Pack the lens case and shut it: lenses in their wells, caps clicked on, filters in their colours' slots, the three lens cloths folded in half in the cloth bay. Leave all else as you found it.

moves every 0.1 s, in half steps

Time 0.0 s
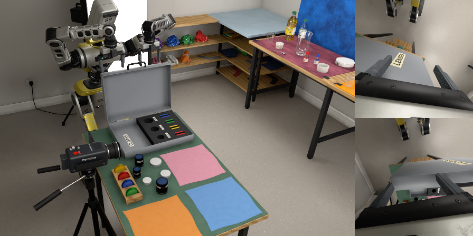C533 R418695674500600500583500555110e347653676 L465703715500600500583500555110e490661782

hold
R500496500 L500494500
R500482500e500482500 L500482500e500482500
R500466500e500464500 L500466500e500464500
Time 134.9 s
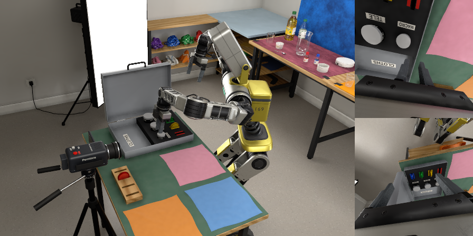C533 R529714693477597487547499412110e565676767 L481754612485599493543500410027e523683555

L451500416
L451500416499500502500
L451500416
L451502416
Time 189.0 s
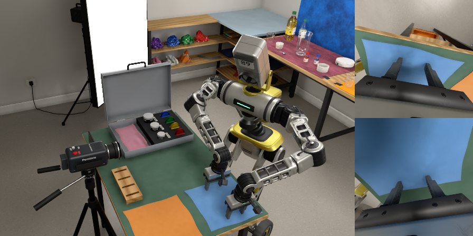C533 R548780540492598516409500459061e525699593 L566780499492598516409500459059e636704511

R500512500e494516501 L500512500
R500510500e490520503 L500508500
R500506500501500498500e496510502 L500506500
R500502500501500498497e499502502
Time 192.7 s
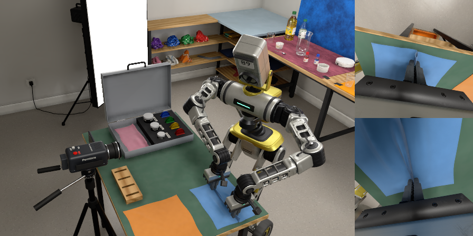C533 R548781540493599515409500459003e524702594 L566781499492599515409499459003e636705511

hold
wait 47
R500496500 L501496498
R500488500 L501488498
R500478500 L500478500
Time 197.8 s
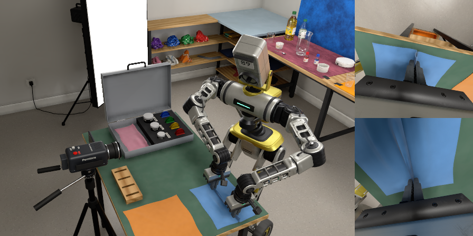C533 R548780540493599516409500458003e524701594 L566780499493599515409500459003e636705511

R499470502 L500472500
R499464502 L498464499
R500458500 L500458500
R500456500 L500456500
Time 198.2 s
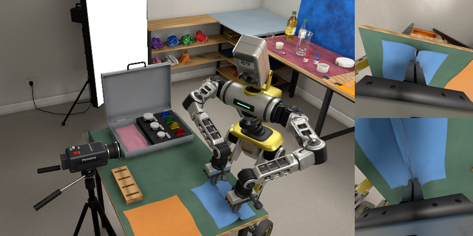C533 R548773540493599515409500459003e523697595 L566773499492599515409499458003e637701511

R500456500 L500456500
R500458500 L500456500
R500456500 L500458500
R500456500 L500458500
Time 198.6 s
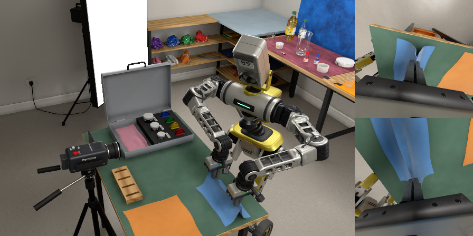C533 R548763540493599516409500459003e523692596 L566763499492599515409499459003e639698512

R500456500 L500458500
R500458500 L500456500
R500458500 L500456500
R499458502 L500456500
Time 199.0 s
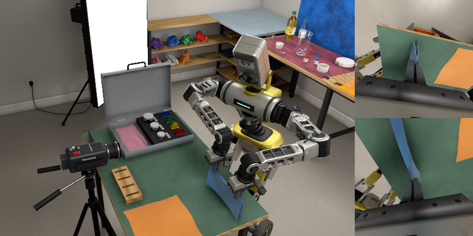C533 R548755540493599516409500459003e523688597 L566755499492599515409499458003e639694512

R500456500 L500458500
R500456500 L500458500
R500458500 L500456500e498478506
R500458500 L501456498e495476506
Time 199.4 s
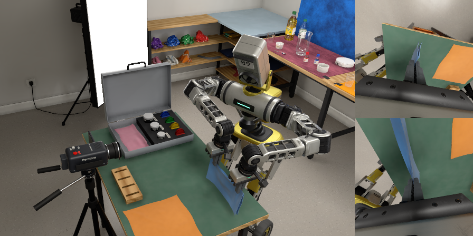C533 R548744540493599516409500459003e524684599 L566744499492599515409499458003e639691513

R500458500 L500458500
R502462501 L500464500
R500468500 L500470500
R500482500 L500482500
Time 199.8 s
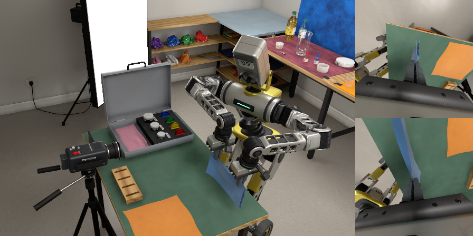C533 R548735540493599515409500459003e526680599 L566736499492599515409499458003e638687514

R500494500 L500492500
hold
hold
hold
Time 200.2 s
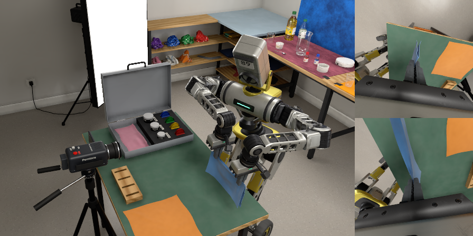C533 R548735540493599516409500459003e526680599 L566735499492599515409499459003e638687514

hold
hold
hold
hold
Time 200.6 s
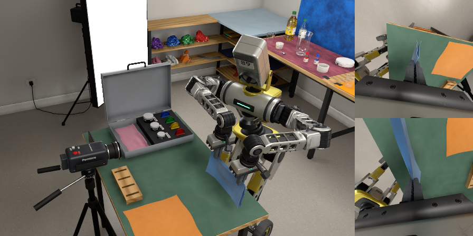C533 R548735540493599516409500459003e526680599 L566735499492599515409499459003e638687514

hold
hold
hold
B500500499
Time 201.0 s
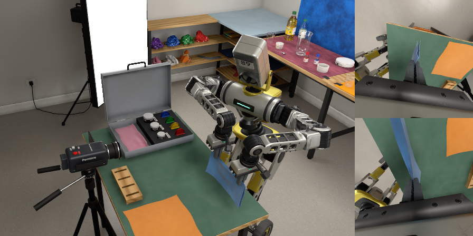C533 R548735540493599516409500459003e526680599 L566735499492599515409499459003e638687514

B500500492
B500500481
R499500502 L497500500 B500500468
B500500456
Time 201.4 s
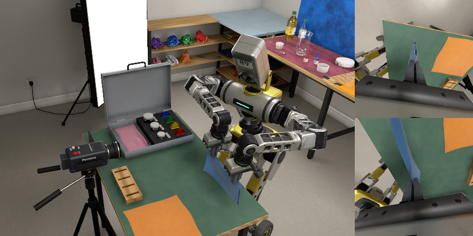C533 R543735543494599516407500464003e524680604 L559735502493599516407499463003e632687513

R497500500 L497500500 B500500446
B500500438
R499500502 B500500431
B500500427
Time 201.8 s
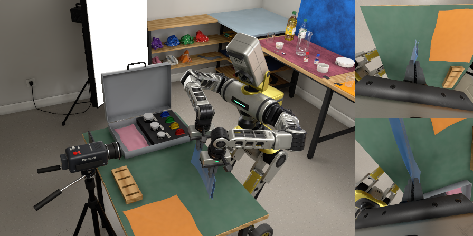C533 R527735557497599517402500481003e520680619 L536735512496599517402500481003e609687510

L499500502 B500500425
B500500425
B500500427
B500500432
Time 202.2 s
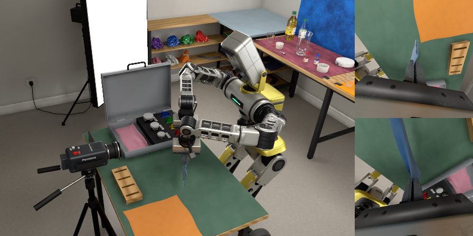C533 R512735576501599517400501504003e520680639 L510735531500599517400500504003e581687512

B500500439
B500500447
L501500498 B500500457
B500500469
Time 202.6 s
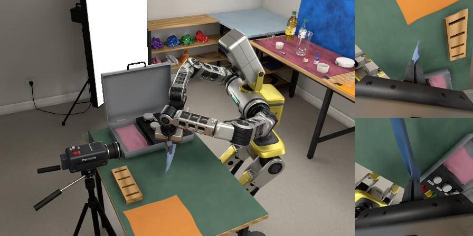C533 R504735592504599516402501520003e522680653 L495735548503599517402500520003e562687518

B500500482
R501500498 L502498497
hold
R501500498
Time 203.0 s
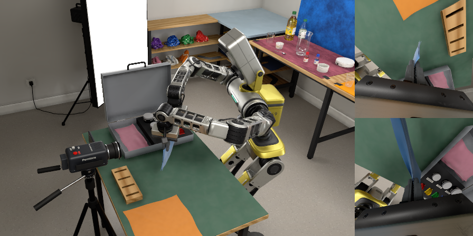C533 R503735595504599516403500523003e523680655 L493735551504599517403500523003e559687519

hold
hold
hold
hold
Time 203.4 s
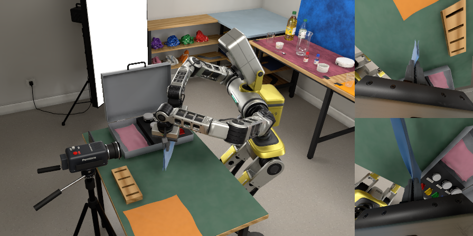C533 R503735595504599516403500523003e523680655 L493735551503599517403499523003e559687519

hold
hold
hold
hold
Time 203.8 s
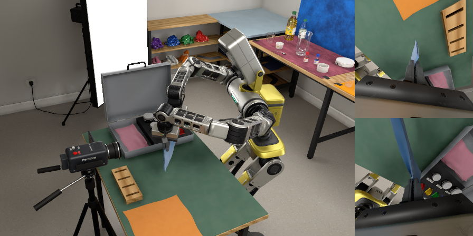C533 R503735595504599516403500523003e523680655 L493735551503599517403499523003e559687519

hold
hold
hold
hold
